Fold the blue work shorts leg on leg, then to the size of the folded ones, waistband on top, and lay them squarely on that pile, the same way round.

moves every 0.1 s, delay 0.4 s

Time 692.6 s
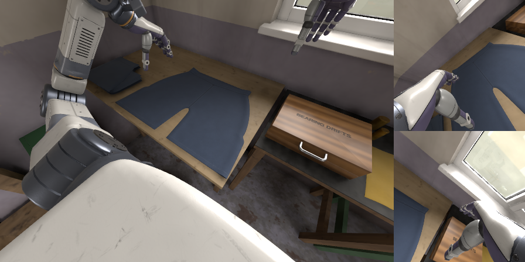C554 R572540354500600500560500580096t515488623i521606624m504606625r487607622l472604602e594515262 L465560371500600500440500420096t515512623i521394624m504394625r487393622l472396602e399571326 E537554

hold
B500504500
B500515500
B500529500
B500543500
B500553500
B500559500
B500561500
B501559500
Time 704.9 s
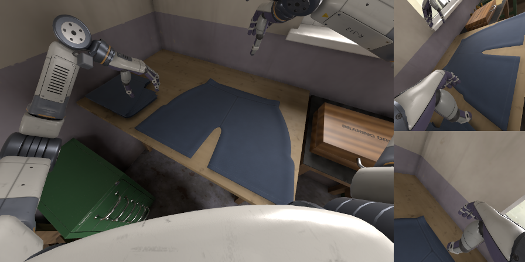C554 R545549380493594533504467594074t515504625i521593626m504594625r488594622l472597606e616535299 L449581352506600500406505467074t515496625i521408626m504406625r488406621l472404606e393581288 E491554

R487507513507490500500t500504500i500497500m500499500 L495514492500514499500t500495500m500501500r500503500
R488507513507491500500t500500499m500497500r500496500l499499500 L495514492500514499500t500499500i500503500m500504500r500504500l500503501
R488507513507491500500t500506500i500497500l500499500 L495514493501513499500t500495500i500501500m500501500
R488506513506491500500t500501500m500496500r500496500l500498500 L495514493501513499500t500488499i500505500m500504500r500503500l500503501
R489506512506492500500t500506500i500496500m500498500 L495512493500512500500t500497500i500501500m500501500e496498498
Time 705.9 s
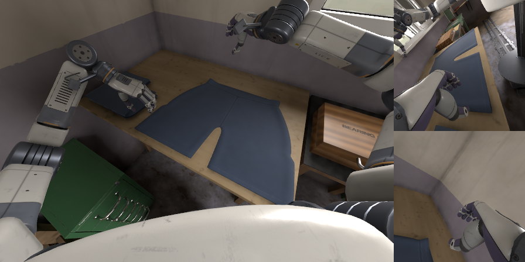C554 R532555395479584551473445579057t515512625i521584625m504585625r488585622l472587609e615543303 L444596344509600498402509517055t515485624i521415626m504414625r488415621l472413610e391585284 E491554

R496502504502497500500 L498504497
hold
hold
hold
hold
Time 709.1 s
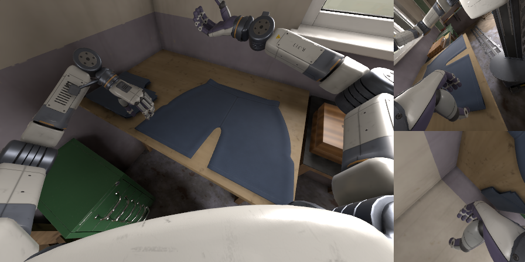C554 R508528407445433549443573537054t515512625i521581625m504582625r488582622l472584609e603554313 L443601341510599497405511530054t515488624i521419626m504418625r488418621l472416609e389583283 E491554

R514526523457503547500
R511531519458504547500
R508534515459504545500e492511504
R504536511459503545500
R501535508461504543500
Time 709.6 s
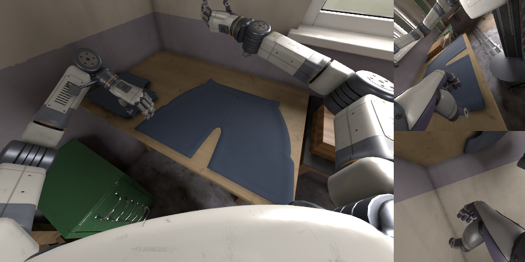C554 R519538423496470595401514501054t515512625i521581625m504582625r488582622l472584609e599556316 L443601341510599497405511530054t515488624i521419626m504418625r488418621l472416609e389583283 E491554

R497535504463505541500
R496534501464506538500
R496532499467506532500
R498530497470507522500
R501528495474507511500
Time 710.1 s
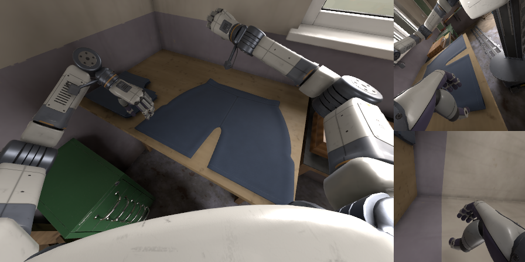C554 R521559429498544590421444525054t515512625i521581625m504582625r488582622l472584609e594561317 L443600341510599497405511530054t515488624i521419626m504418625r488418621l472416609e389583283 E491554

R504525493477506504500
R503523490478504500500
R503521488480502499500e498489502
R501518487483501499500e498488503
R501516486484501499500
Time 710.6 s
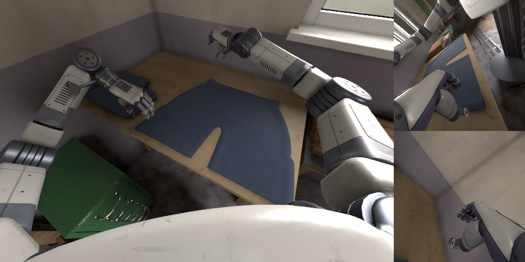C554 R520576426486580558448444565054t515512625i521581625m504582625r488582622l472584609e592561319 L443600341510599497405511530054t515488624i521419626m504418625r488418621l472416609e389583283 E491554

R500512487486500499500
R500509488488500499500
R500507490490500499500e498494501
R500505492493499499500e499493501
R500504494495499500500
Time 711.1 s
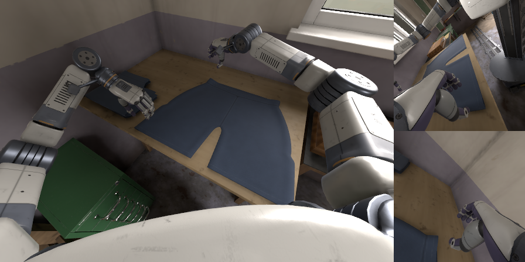C554 R521586418488595530449468580054t515512625i521581625m504582625r488582622l472584609e591557320 L443600341510599497405511530054t515488624i521419626m504418625r488418621l472416609e389582284 E491554

R500503496497500500500
hold
hold
R498504500498498499500 L500502500
R496509501497495498500 L500504500500501501500
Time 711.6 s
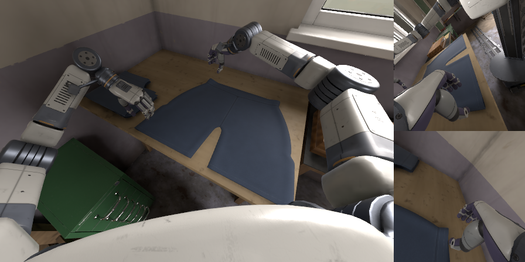C554 R521589413489598518448479583054t515512625i521581625m504582625r488582622l472584609e590555320 L443600341510599497405511530054t515488624i521419626m504418625r488418621l472416609e389583283 E491554

R495513502496494497500 L500506500
R494515502495493496500 L500506501
R494516502495492495500 L499507500501501500500
R494516502494492495500 L499507500501501501500
R495517502494492495500 L499508500
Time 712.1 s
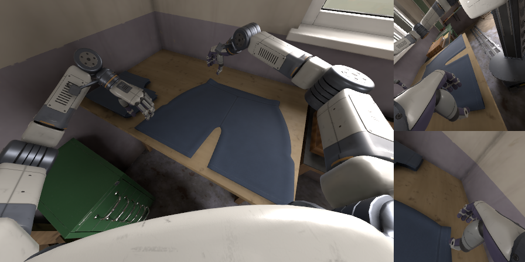C554 R520592413491599513443484581054t515512625i521581625m504582625r488582622l472584609e587556322 L443601341509599497405510531054t515488624i521419626m504418625r488418621l472416609e389583284 E491554

R495517502494491495500 L500508500500501501500
R497516501495492495500 L500508500
R498514500496494496500 L500508500
R499513500497497498500 L499508500500501501500
R500513500499499499500 L499508500
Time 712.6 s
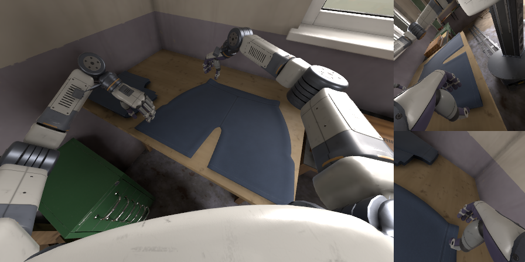C554 R517601414499600502431498572054t515512625i521581625m504582625r488582622l472584609e575558325 L442605341508600497406509532054t515488624i521419626m504418625r488418621l472416609e390584283 E491554

R500512501 L500507500
R501511501 L500506500
R500508500 L500505500501501501500
R500506500 L500505499
R500504500
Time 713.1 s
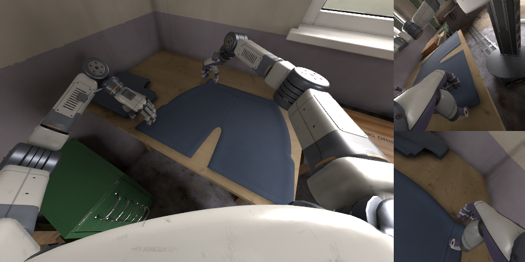C554 R517608414502600498426503568054t515512625i521581625m504582625r488582622l472584609e569560326 L442610342507600497406507533054t515488624i521419626m504418625r488418621l472416609e390586283 E491554

hold
hold
hold
L500501501
R500502500 L500502501
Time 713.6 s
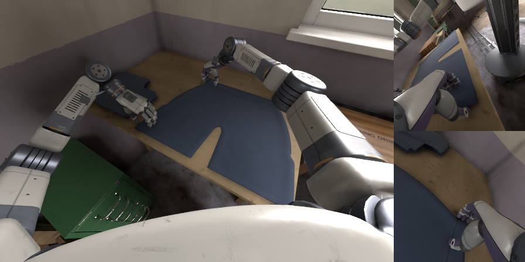C554 R517611414502600498427503568054t515512625i521581625m504582625r488582622l472584609e569562326 L442611341506600498406506534054t515488624i521419626m504418625r488418621l472416609e390586282 E491554

R500503500 L500503500
R500504500 L500504499
R500504500 L500504500
R500504500 L500503500
R500503500 L500504500
R500503500
R500505500 L500503500
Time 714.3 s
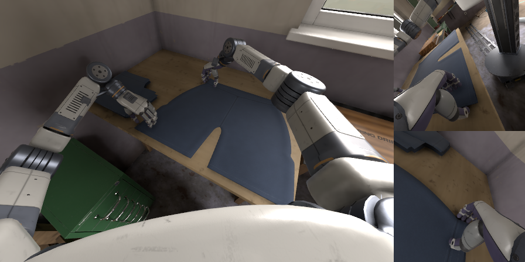C554 R517612414502600498427503568054t515512625i521581625m504582625r488582622l472584609e569562326 L442613341506600498406506534054t515488624i521419626m504418625r488418621l472416609e390587282 E491554

hold
hold
L500504501
Ri501501500
R500505500
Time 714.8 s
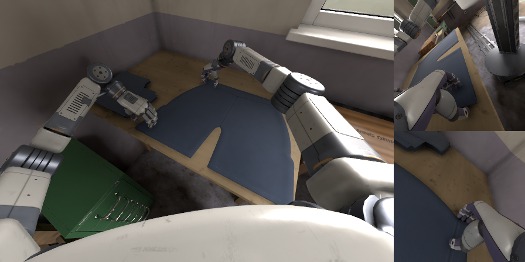C554 R517613414502600498427503568054t515512624i521581625m504581625r488582622l472584609e569563327 L442613342505600499406505534054t515488624i521419626m504419625r488418621l472416609e390587282 E491554

Rt500500499m499500500
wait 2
Lt500499501
R500505500500500500500 L500503501499500500500
R501505500500500501500 L500503501499499501500
Rt501500501m500500501
R501505500500500500500t501505500i500498500m501499500r500494500l500494500 L501503500500500501500t500497500i500502500m500501500r500506500l500506500
R501505499t501511500i499494500m501497500 Lt501490498i500505499m500503499
Rt501521497i499489499m501495499r500495500 L502503500t502480497i500510499m500505499
R501504499t503532493i499484497m500491498r500497500l500497500 L502503500499500499500t503469492i500517497m500510498r500503500l500503500
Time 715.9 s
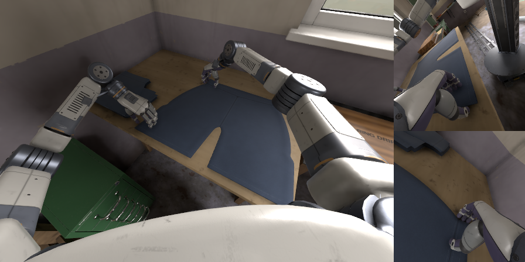C554 R517613414501600499427501568054t515512624i521581625m503581625r488582622l472584609e570563326 L442613342504600498406504534054t515487625i521419626m504419625r488418621l472416609e390587283 E491554

R501504499t503534490i500483496m500490498r500495500l500496500 L502502500t503469490i500519496m500512498r500504500l500504500
R501504499t501520494i500489498m500491499r500493500l500493500 L501502500t501483494i500514497m500510499r500507500l500507500
R502503499t499502500i500496500r500492500l500492500 L502502500t499500502i500505500r500509500l500509500
Rt498494504i500499501m500497501r500493500l500493500 L502502499t498509505i500501501m500503501r500508500l500508500
R502503499t499493504i500499501 L502502500t498509504i500499501m500501501
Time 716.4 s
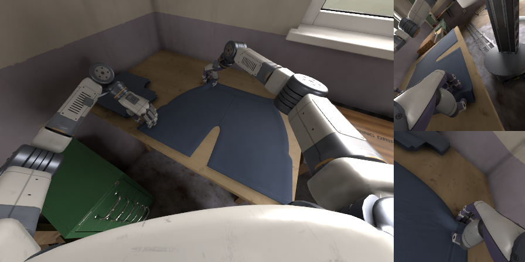C554 R518614413501600499427501568014t518540619i520565623m504572623r488575622l472576609e572564326 L443614341504600498406504534011t517458618i521435623m504429623r488426622l472424609e390587282 E491554

R503504499t499489504i500503501m500501501r500501500l500501500 L502502500t499511504i500495502m500498502r500499500l500499500
R503505498t499487503i500504501m500502501l500503500 L502503500t499513503i500492502r500496500l501496500
R503505498t499487503i500505501r500503500 L502503499t499513503i500492502m500497502r500495500l501495500
R503505499t499489503i500501501m500499501r500499500l501500500 L502504500t499510502i501496501m500499501r500499500l500499500
R503506499t499493502i500502501m500501500r500495500l500496500 L501504500t499509502i501498501
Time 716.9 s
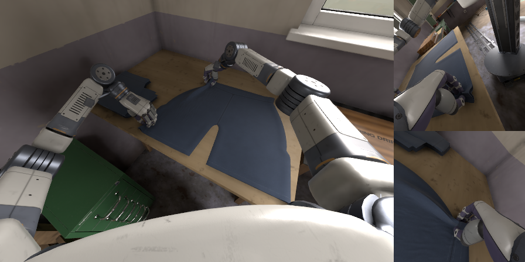C554 R518614413500600500427501568013t516538621i521564624m504567624r488566622l472568609e573564325 L444614341504600498406504534011t516462622i521439623m504434624r488435622l472433610e391587282 E491554

R503506499t500504499i500497499m500498499 L501504500t500500501i500501500r500506500l500506500
R503506499t501515496i500491498m500496499l500496500 L501504500t501490498i500505499m500502499
R503505499t503525491i500485496m500492498 L502504500t502478493i499511497m500506498
R502504499t504528486i500483494m500492497 Lt504467485i499517494m500509497r500502500l500502500
R503504499t503523488i499484494m500492497r500498500l500498500 L502502500t504474486i499515494m500509497r500502500l500502500
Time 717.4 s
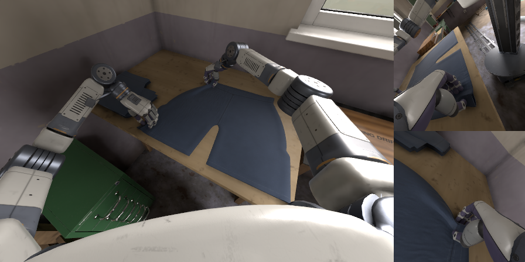C554 R519613412501600500427501568022t515532623i521568625m504569625r488566622l472568609e574564325 L445613341504600499406504534022t515470623i521433625m504433625r488432622l472430610e391587283 E491554

R503504499m500491497r500497500l500498500 L502502500t503480490i500514495m500507498r500503500l500503500
R503504499l500498500 L502503500t504480489i500515494m500507498
R503504499t503521489i500482494m500491497r500498500l500498500 L503503500t504479489i500516494m500508498r500503500l500502500
R503505499m501491497r500498500l500498500 L503503499i499517494l500502500
R504505499t503522488i500481493 L503503499t503479488r500502500
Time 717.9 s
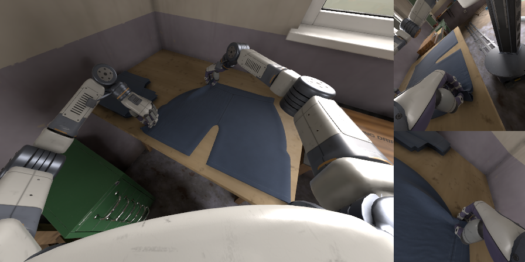C554 R520614411500600500427501568002t517546619i520563624m504564624r488562622l472564609e576564325 L446614340504600498406504534000t516453619i521439624m504439623r488439622l472437610e391588283 E491554

R504505498m501490497r500498500l500498500 Lt503478488i498518494m501509497r500502500l500502500
Ri499480493 L502504500i499518493
R503505499t502522488 L503503500t504477487r500502500l500502500
Rt503523487m500490496 Lt504476487i500519493m500509497
Ri500479492m500490496r500498500l500499500 L501504500r500502500
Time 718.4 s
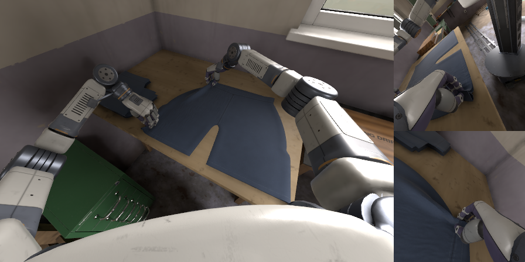C554 R520613411500600500427500568002t517547620i521563625m505563625r488560622l472561609e578565324 L447613340504600498406504534000t516454620i521440624m504440624r488442622l472440610e391588283 E491554

Rt503524487m500489496
L500503500t503475486i497519492m501510496r500502500l500502500
Lt503474486
R502505500i500478492 Li498520492
Rt503524486l500499500 Lm500510496r500502499
Lt504474485i500521491
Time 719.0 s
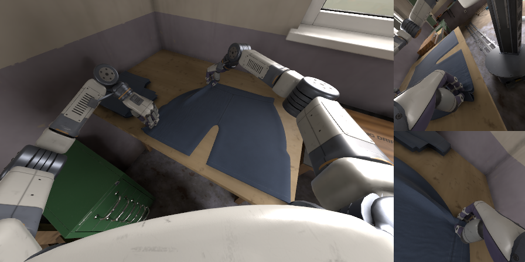C554 R521613410500600500427500568002t517547620i520563625m504563625r488558622l472559609e578565324 L447613340504600498406504534000t517454620i522440625m504441625r488444622l472442610e391588283 E491554

Rr500499499 Ll500501500
Rt502525486 Lm501510496
hold
Rm501489496r500499500
Ri497478491m501488495
R501504500l500499500 L500501500500500501500r500501500
R501502500499499500500 L501496500
R502500501500499500500i499477491 L501491500501500502500i499522491
R502498500500499500500 L502486500r500501500
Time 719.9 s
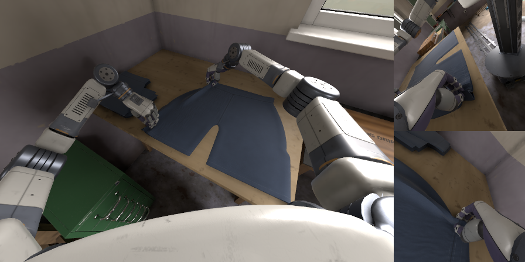C554 R521613410500600500427500568001t519547621i523563625m504562625r488557622l472558609e578565324 L447613340504600498406504534000t517453621i521440625m504443625r488445622l472445610e391588283 E491554

R501496500501499500500 L502483500500501501500t502473484m501510495
R500494500r500499500 L503481499500501501500i493520491r500502500l500501500
R501493500501499501500 L504479499i491519492
R501492500501498501500 L505477499501501501500e500486507
R501492499 L506477498501501502500i493521491e497480507
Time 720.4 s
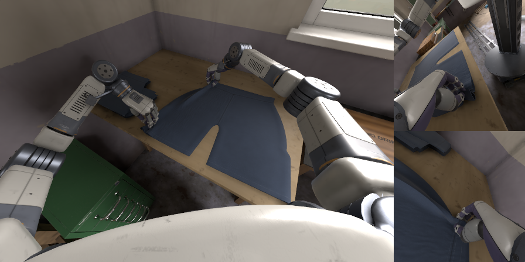C554 R521613410500600500426500567001t519547621i523563626m504562625r488556622l472557609e579564323 L448609339502600499406502534000t519453621i528442625m504443625r488446622l472445610e391586284 E491554

R501492499500498501500 L506476497t503474485e497480507
R502492499501498501500t501526485 L507475497500501501500i500524490m501509496e499481508
R503492499501498501500 L509474497500501501500e499479508
R503491499501498501500 L512474496501501502500e500478508
R502491499 L512475494501501502500m501508496l501501500
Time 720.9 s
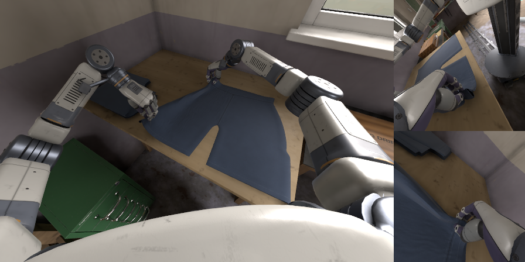C554 R521609410499600501424498565001t519547621i524563626m504562625r488556622l472557609e580563323 L450598339499600500407499536000t517451620i518439626m504444624r488447622l472446610e391578287 E491554

R502491499501498502500 L513475494t502475485
R503492499 L514475494500501501500r500501500e507484510
R504492498501498501500 L516475494501501502500e504476509
R504491498501498501500 L517476493501501502500e505478508
R504491498501498501500 L518477492501501502500e509483509
